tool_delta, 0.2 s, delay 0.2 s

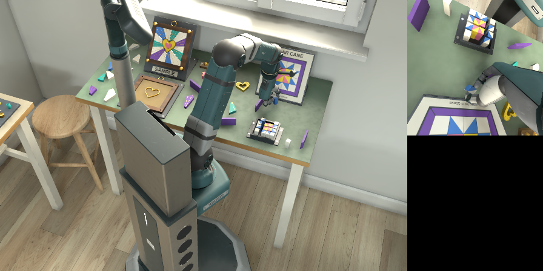R 284 1290 1337, 46 80 39, -61 60 -51, 1, tips 20 34 123, 19 59 108, 6 40 64. Base. Camera 2108, 0 75 66, 100 0 0

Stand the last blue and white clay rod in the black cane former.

R507493453500514518499t500504499i500498499m500500500
